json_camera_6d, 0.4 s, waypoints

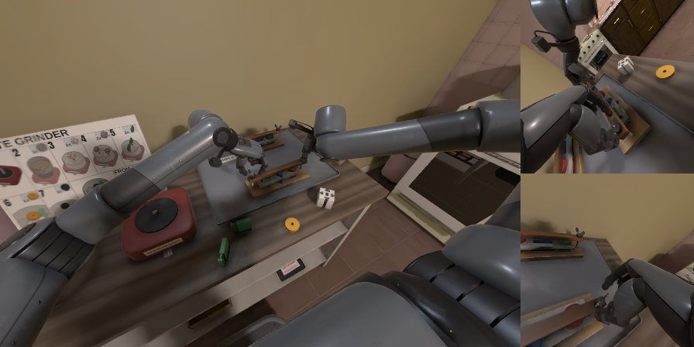R 168 -72 655, -17 66 73, 38 -64 67, 21, tips 17 21 124, 26 72 125, 6 44 75, -13 40 67. L -25 -10 592, 2 60 80, -96 22 -15, 21, tips 17 -21 123, 26 -72 125, 6 -44 75, -13 -40 67. Base. Camera 509, 0 -71 -70
{"right": {"position": [0.168, -0.072, 0.655], "rotation": [-0.909, -0.390, 0.149, 0.384, -0.639, 0.666], "gripper": 0.021, "thumb": [0.017, 0.021, 0.124], "index": [0.026, 0.072, 0.125], "middle": [0.006, 0.044, 0.075], "ring": [-0.013, 0.040, 0.067]}, "left": {"position": [-0.025, -0.010, 0.592], "rotation": [0.267, 0.764, -0.587, -0.964, 0.223, -0.148], "gripper": 0.021, "thumb": [0.017, -0.021, 0.123], "index": [0.026, -0.072, 0.125], "middle": [0.006, -0.044, 0.075], "ring": [-0.013, -0.040, 0.067]}, "base": [0.000, 0.000, 0.000]}

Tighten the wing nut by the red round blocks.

{"right": {"position": [0.167, -0.071, 0.654], "rotation": [-0.909, -0.391, 0.148, 0.384, -0.639, 0.666], "gripper": 0.009, "thumb": [0.017, 0.029, 0.123], "index": [0.026, 0.064, 0.124], "middle": [0.006, 0.044, 0.075], "ring": [-0.013, 0.040, 0.066]}, "left": {"position": [-0.027, -0.011, 0.591], "rotation": [0.263, 0.765, -0.588, -0.965, 0.220, -0.145], "gripper": 0.011, "thumb": [0.017, -0.028, 0.123], "index": [0.025, -0.063, 0.125], "middle": [0.006, -0.044, 0.075], "ring": [-0.013, -0.040, 0.066]}, "base": [0.000, 0.000, 0.000]}
